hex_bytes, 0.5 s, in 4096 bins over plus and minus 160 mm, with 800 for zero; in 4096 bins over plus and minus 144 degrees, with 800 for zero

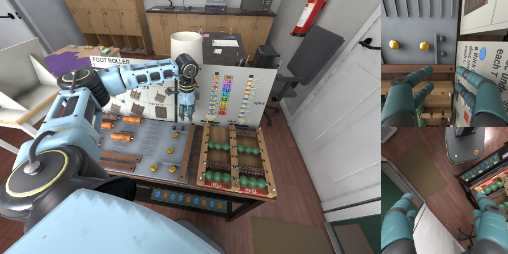R 396 286 -23, 0 100 0, -74 0 67, 112, tips 19 -66 131, 19 66 131, -19 66 131, -19 -66 131. L -13 431 457, 1 100 0, 17 -1 99, 41, tips 19 29 131, 19 -28 131, -19 -28 131, -19 28 131. Base. Head 33 49. Camera 549, 0 75 66, 100 0 0

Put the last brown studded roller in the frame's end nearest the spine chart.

8018047FE800800800000800800800800800800800800800800800800DF280B837800800800A1C800800800800800800800800800800800800800800800800800
